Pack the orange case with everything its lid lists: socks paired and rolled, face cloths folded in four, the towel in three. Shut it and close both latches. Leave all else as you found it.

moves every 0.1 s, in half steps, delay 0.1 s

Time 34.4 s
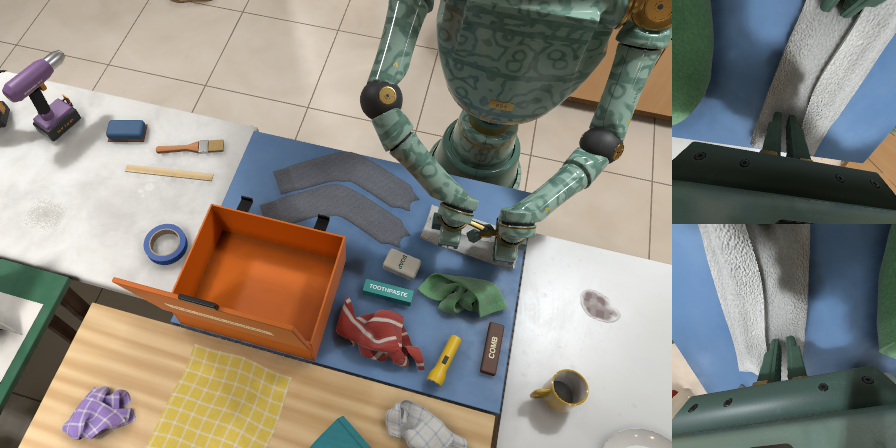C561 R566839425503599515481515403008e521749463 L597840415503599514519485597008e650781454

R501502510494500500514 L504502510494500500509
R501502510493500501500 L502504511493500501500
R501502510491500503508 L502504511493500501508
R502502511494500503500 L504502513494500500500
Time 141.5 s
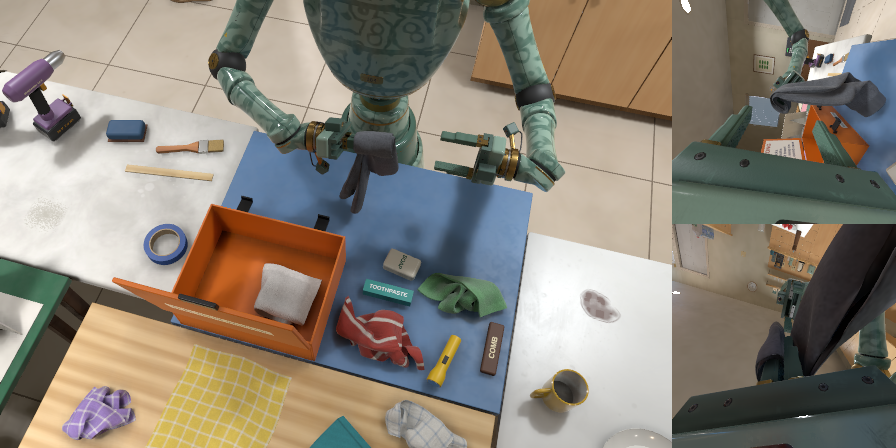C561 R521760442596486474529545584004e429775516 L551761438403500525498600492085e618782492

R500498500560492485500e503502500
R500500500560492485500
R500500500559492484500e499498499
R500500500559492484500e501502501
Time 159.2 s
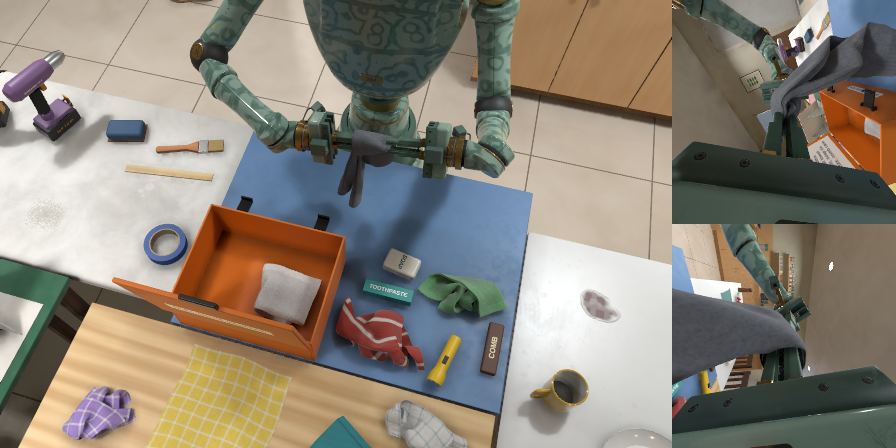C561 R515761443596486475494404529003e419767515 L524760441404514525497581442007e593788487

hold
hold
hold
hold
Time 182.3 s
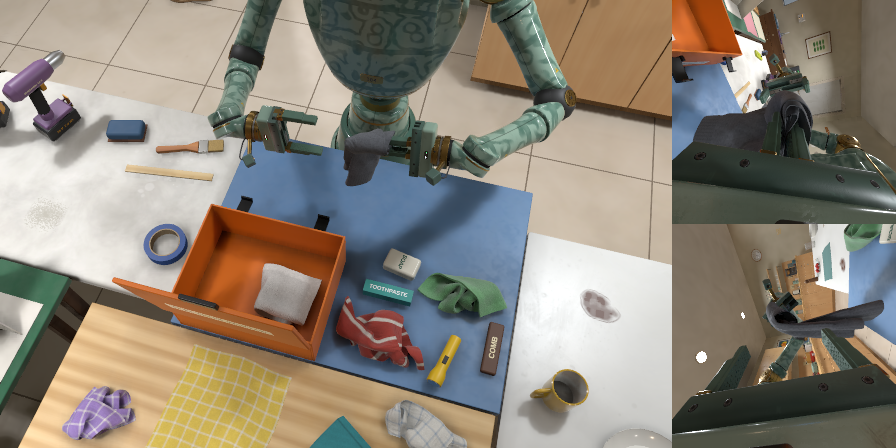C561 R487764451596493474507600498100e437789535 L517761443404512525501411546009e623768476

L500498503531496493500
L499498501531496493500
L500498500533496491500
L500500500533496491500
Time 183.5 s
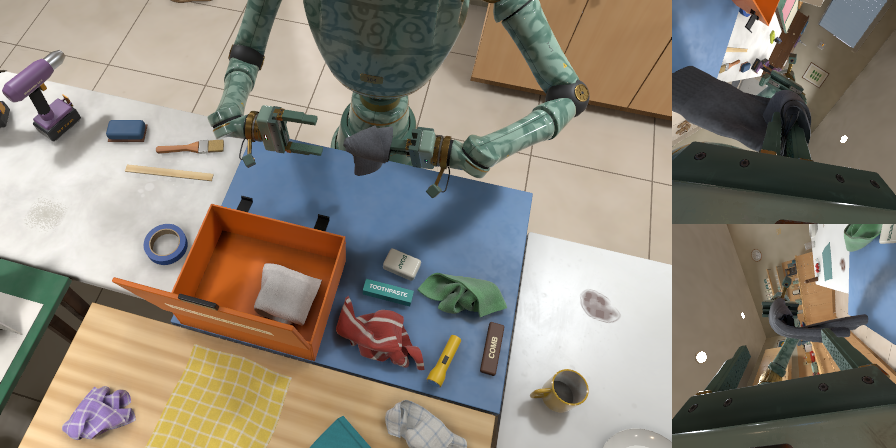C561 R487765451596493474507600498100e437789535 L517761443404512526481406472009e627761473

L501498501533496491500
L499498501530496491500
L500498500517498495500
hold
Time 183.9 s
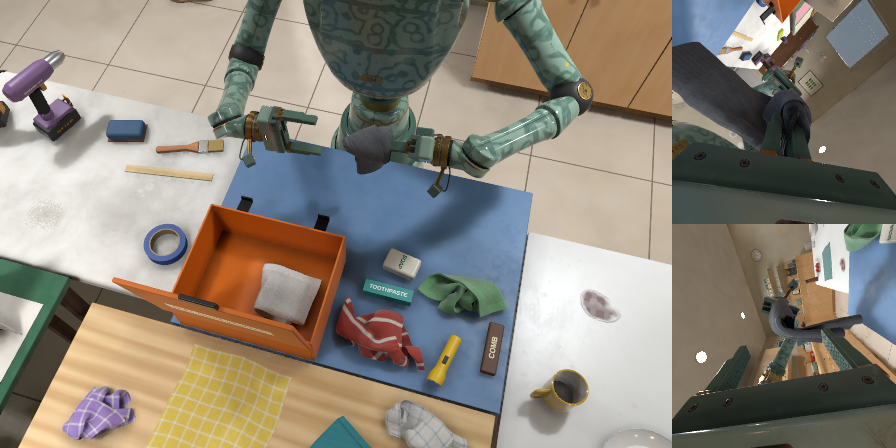C561 R487764451596493474507600498100e437789535 L517761443404512525476417449009e628758472

hold
hold
hold
L499500501
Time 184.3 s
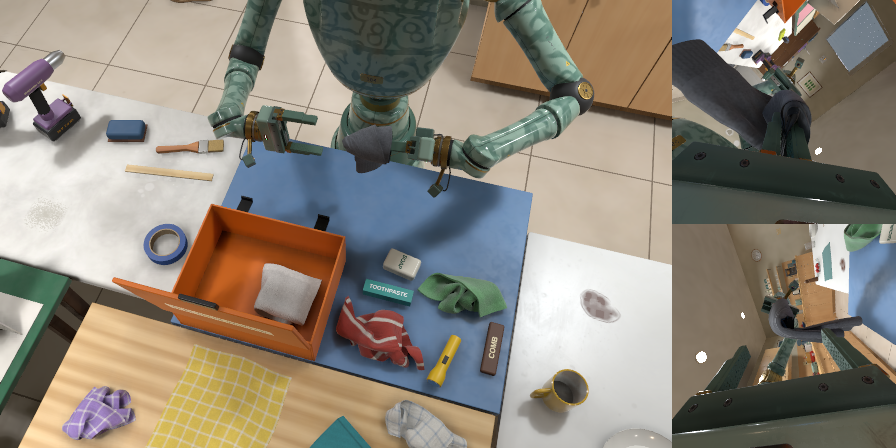C561 R487764451596493474507600498100e437789535 L517761443404512526475418448009e628758471

hold
hold
hold
hold
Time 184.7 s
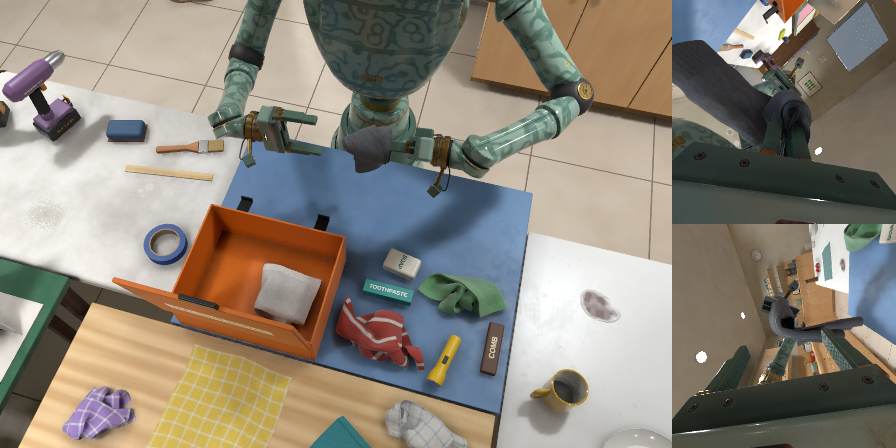C561 R487765451596493474507600498100e437789535 L517761443404512526476418448009e628758471

hold
hold
hold
hold
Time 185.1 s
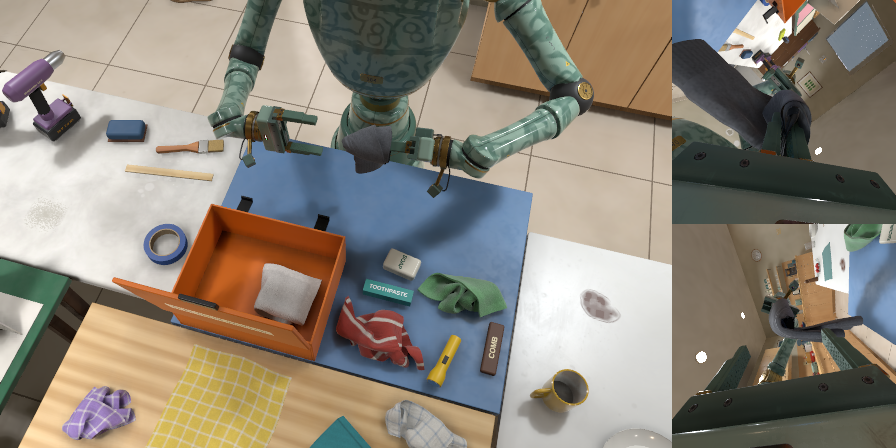C561 R487765451596493474507600498100e437789535 L517761443404512526476418448009e628758471

hold
hold
hold
hold
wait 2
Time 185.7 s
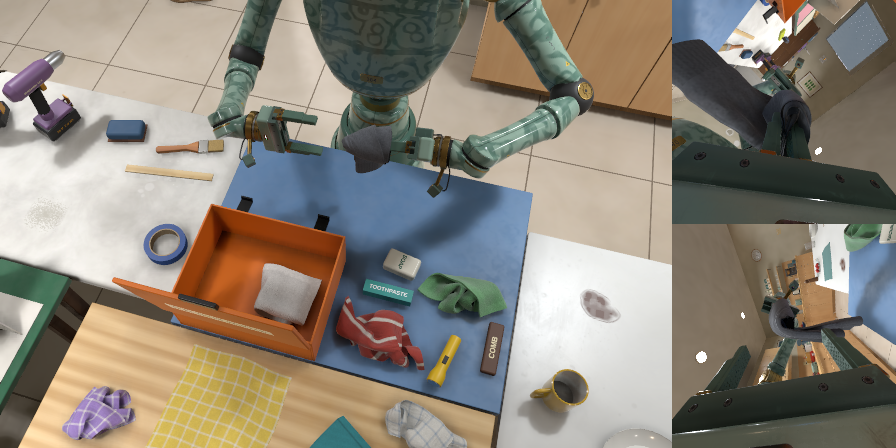C561 R487765451596493474507600498100e437789535 L517761443404512526476418448009e628758471

L501498501521496494500
L501498501541494489500
L500500500549494488500e500498500
L500500500549494488500e497508503
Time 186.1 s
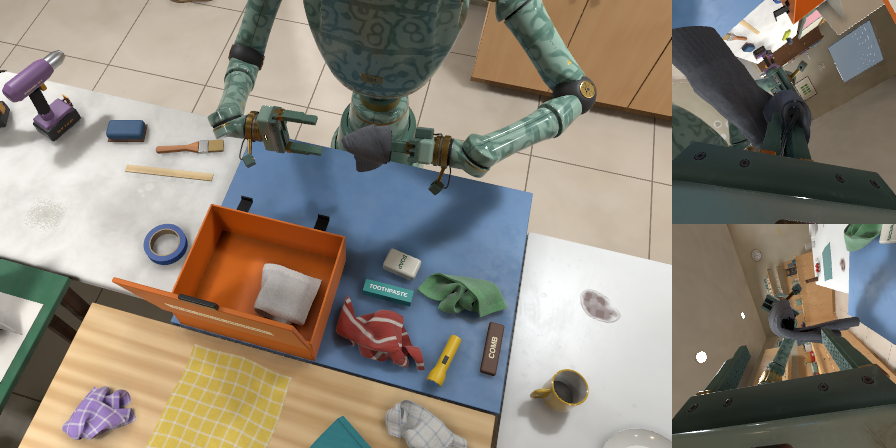C561 R487764451596493474507600498100e437789535 L517761443404512525473432432009e629757471

L499500501549494488500
L499500501549494488500e501498499
L500498500546494488500e500502503
L501498501546494488500
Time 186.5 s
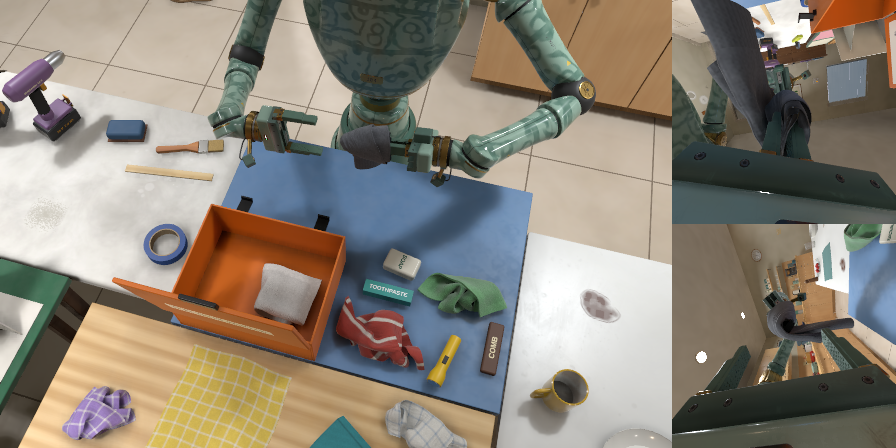C561 R487764451596493474507600498100e437789534 L517761443404512525472465411009e629757471

L501498501549494488500e500504503
L500498500549494488500
L500500500546494488500e501498499
L500500500546494488500e500502503
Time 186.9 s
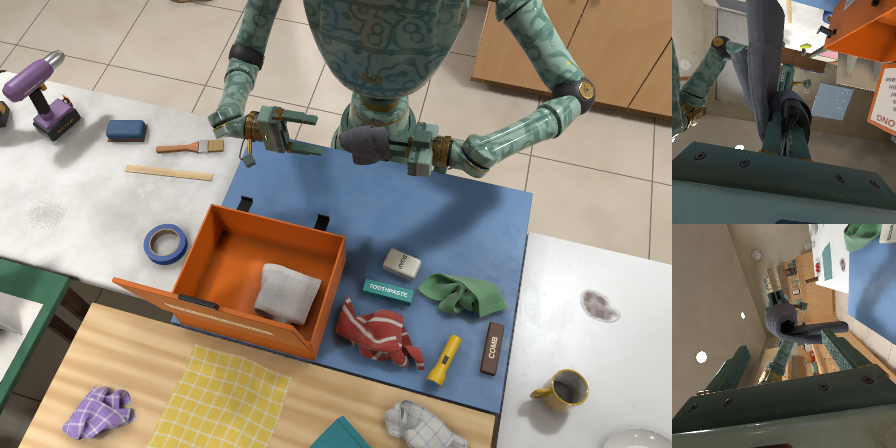C561 R487765451596493474507600498100e437789535 L517761443404512526474502403009e629757471

L500498503549494488500
L500500503549494488500
L500500500549494488500
L500500500547494486500
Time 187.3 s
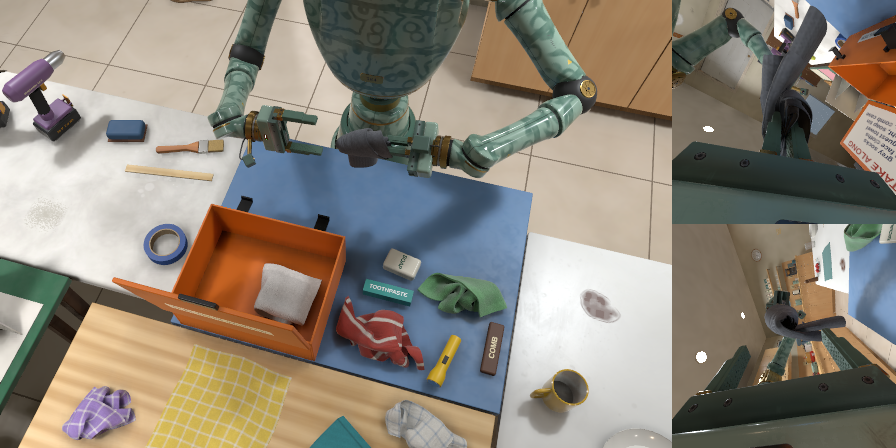C561 R487764451596493474507600498100e437788535 L517761443404512526481539410009e629756471

L500498500547494486500
L501498501549494488500
L501498501547494489500
L500500500543494487500
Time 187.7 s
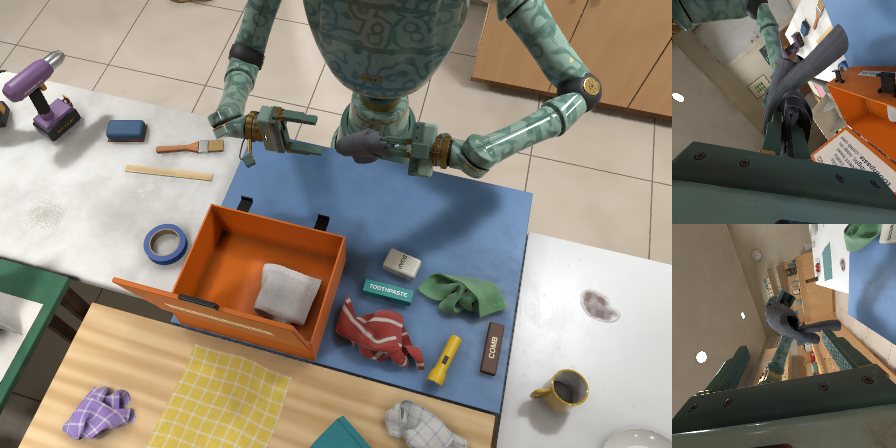C561 R487765451596493474507600498100e437788535 L517761443404512526490571430009e630752469

L500500500526496492500
L501500501509498497500
hold
L499498501
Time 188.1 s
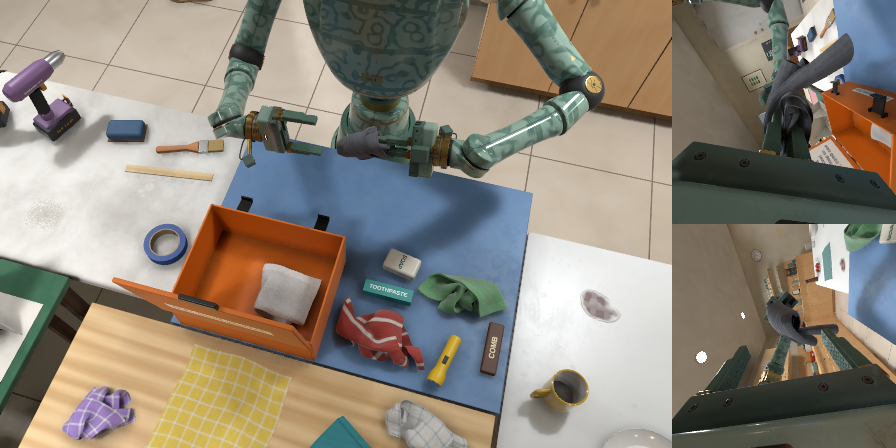C561 R487765451596493474507600498100e437788535 L517761443404513525495581442009e631751468

hold
hold
hold
hold
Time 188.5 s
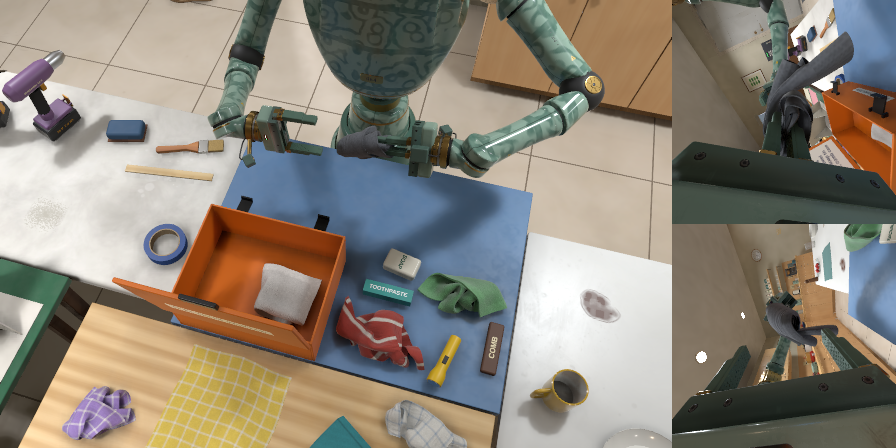C561 R487765451596493474507600498100e437788535 L517761443404513525495581442009e631750468

hold
hold
hold
hold
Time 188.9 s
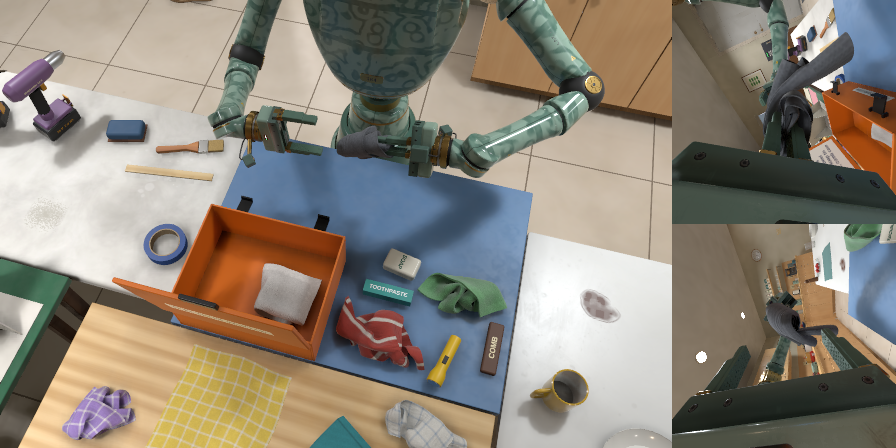C561 R487765451596493474507600498100e437788535 L517761443404513525495581442009e631750468

hold
hold
hold
hold
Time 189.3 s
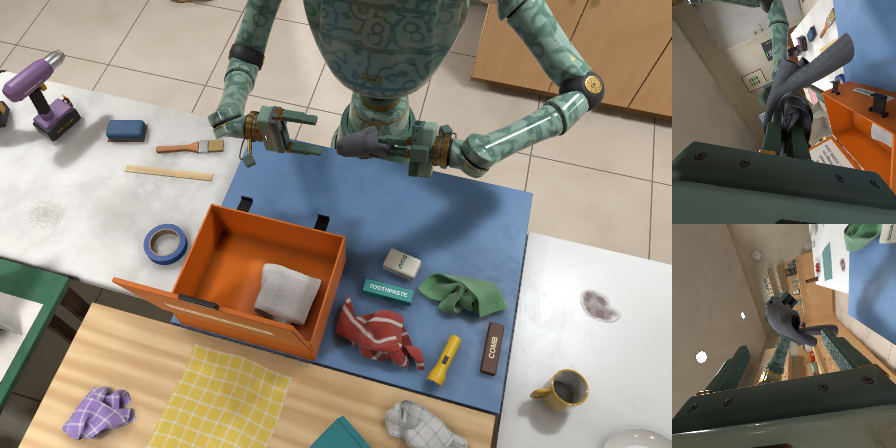C561 R487765451596493474507600498100e437788535 L517761443404513525495581442009e631750468

hold
hold
R498500504490498510500 L500504500
R497500508481496521503 L501510499
R495498510476494525500e486492488 L500512497
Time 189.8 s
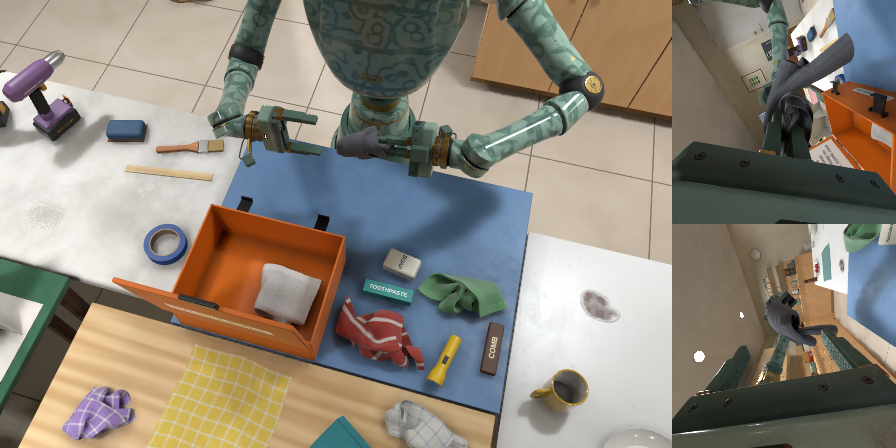C561 R487765451597495475504600495100e437788534 L517762443404513525495581442009e631751468

R494498508476494525500 L499512499
R496498507476494525500 L499514499
R494500508476494525500 L499514499
R494500508476496525500 L499512499
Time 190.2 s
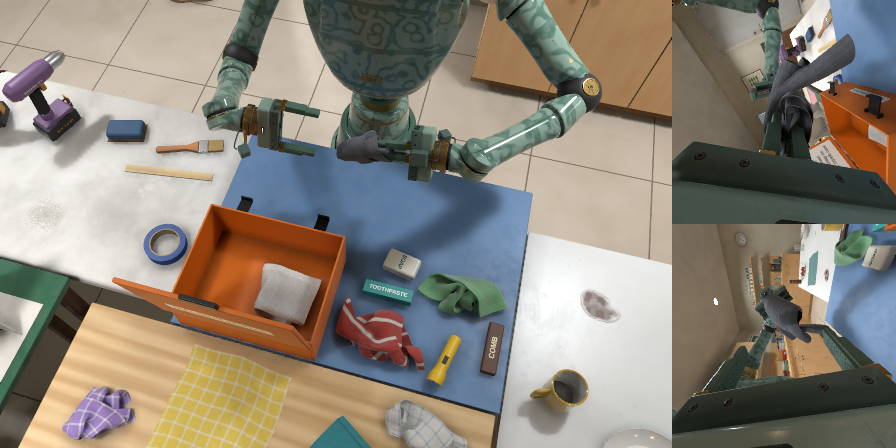C561 R486764453597510479485596477103e433786532 L517765442404513525495581442009e630752469

R494498508476494525504 L499510499
R496500507478494523500 L501512499
R496500507478494523500e493494493 L501514499
R493498507476496525500 L499512499
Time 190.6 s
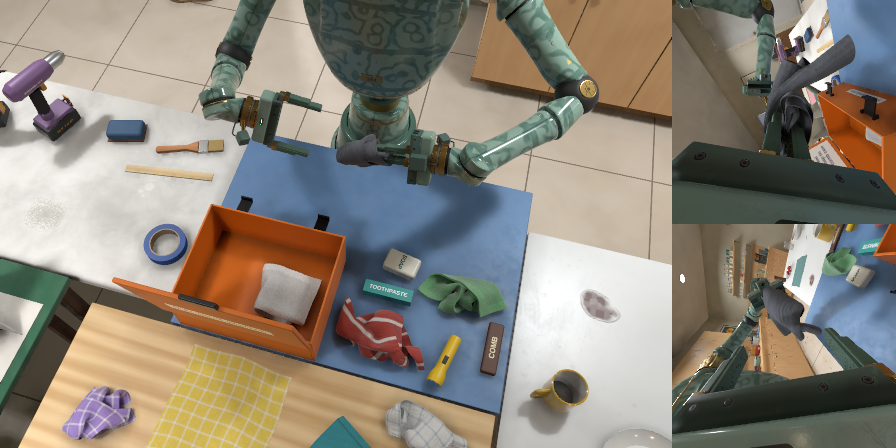C561 R485765454595524480469586459107e430783531 L516768442404512525495581442009e629754469

R493498507476496525503 L499512499
R493500507476494525500 L499512499
R497500506479494525500 L500512497
R508500503479492525500 L501510499
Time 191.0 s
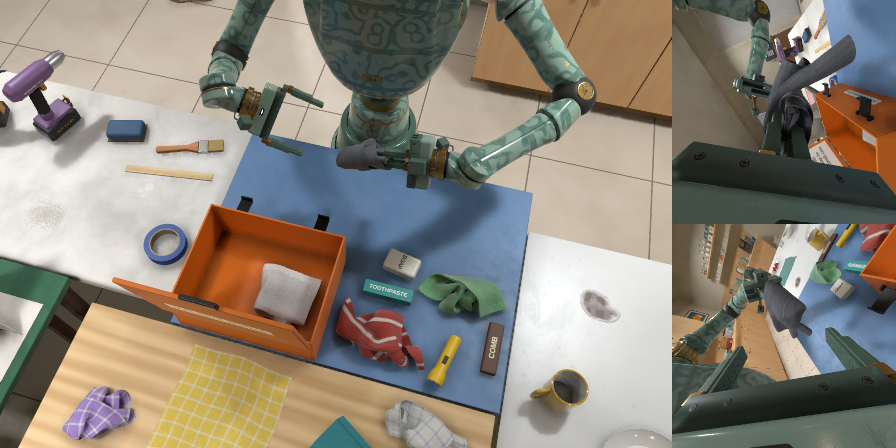C561 R483765456590538478456570444110e428782530 L516771441404513525495581442009e628755469

R517502501481492526500 L500508500
R523502501482492528500e508494476 L499508499
R523502501482492528500 L499508499
R524502499479490528500 L500508500
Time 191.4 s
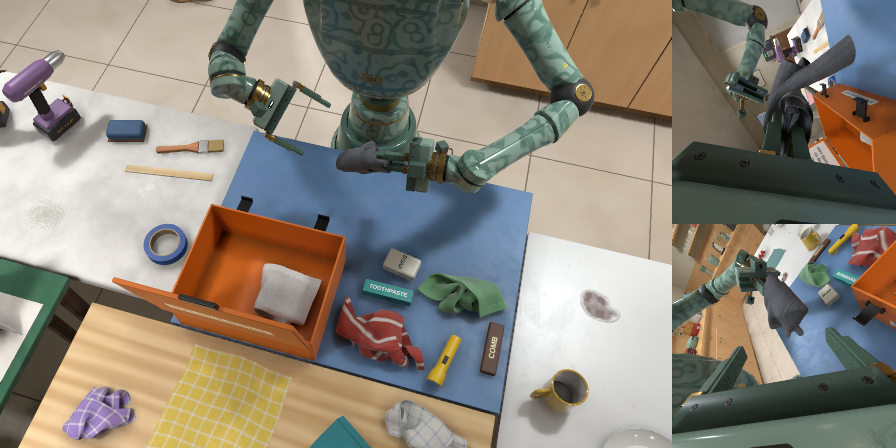C561 R486765456582552476448551432110e427780526 L516773441404512525495581442009e627756469

R524502499481490526500 L500508500
R523502498482492528500 L500506500
R521502499482492528500 L500506500
R523502501481490526500 L501508499
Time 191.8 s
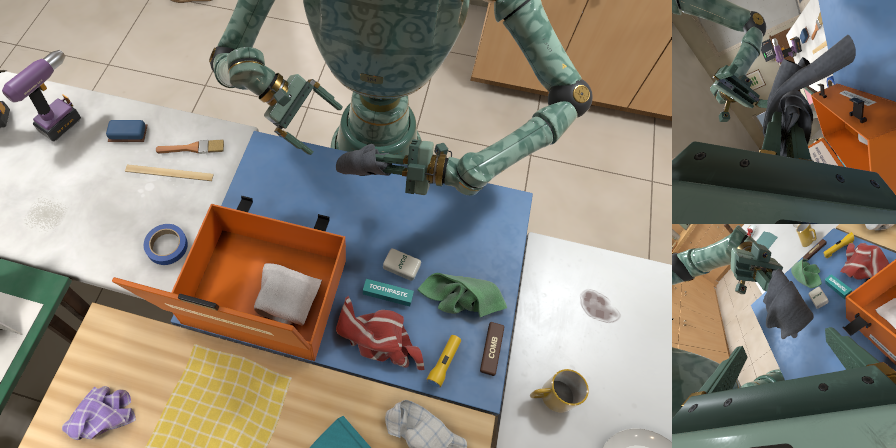C561 R491766455571565472444528422110e429778520 L516775441404512525495581442009e627757469

R523500501481490526500e515492472 L499508499
R523500498482492528500 L499508499
R521500497482492528500 L500508500
R523500498481492526500 L500506500
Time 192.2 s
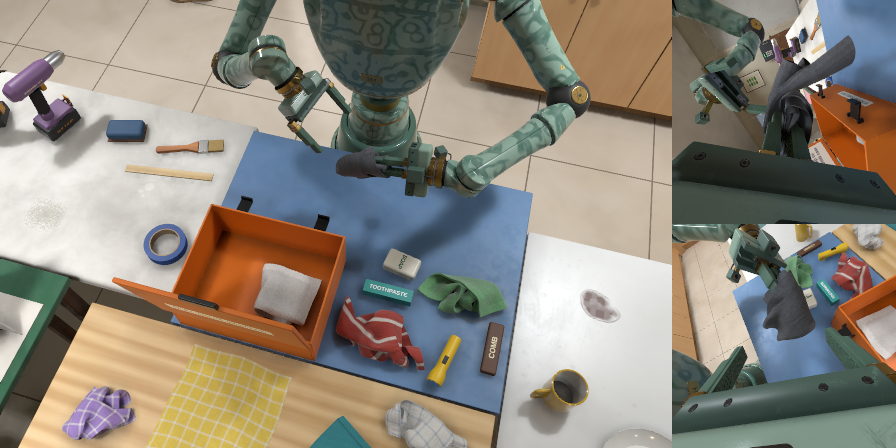C561 R496766455559574467446505416110e431776514 L516777440404513525495581442009e626758470

R521500499481492526500 L500506500
R521500499482490528500 L499508499
R521500497482490528500e521488470 L500508497
R521498497482492528500e524490473 L501508499
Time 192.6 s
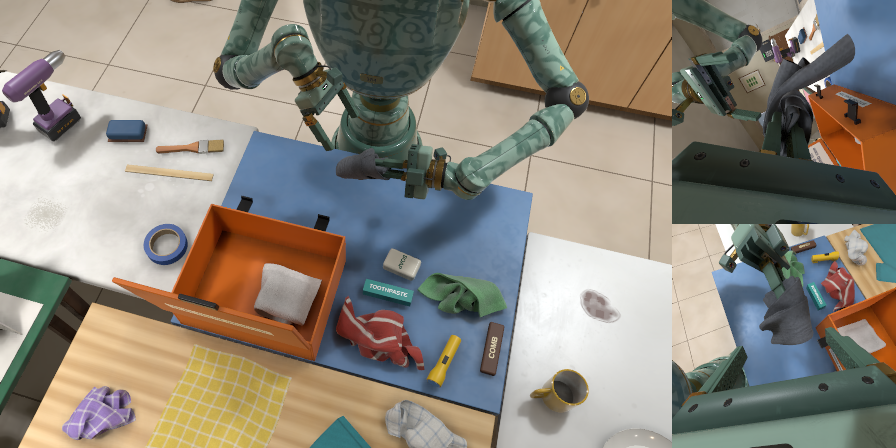C561 R501766455545579459454481413110e434772508 L516779440404512525495581442009e625759470

R523498498481492526500 L500508500
R521498499481492526500 L500508500
R520498498482492528500 L500508500
R521496497482490528500 L499506499
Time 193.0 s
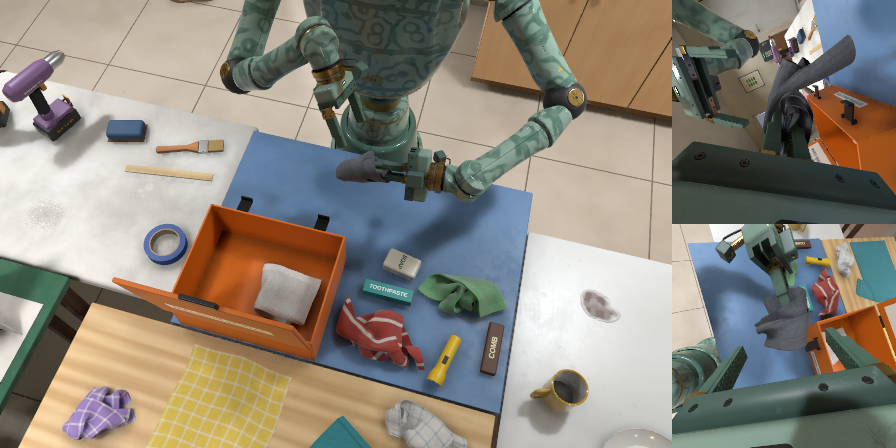C561 R506766454531581450465460415110e439770502 L516781440404513525495581442009e625760470

R521498497483492526500 L499506499
R520504495493502525500e520460460
R514508492503512524500e513430444
R510510490508516526500e512410440
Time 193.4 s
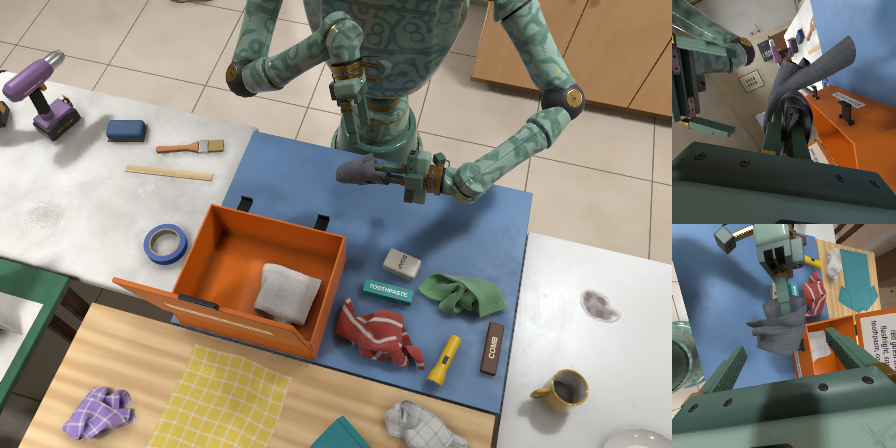C561 R511766453516580442478446419110e443764494 L516782439404512525495581442009e624761470

R509510492508518526500e519402441
R510508493506518524500e529400449
R510508493508516526500e540400458
R509508492509516524500e546406468
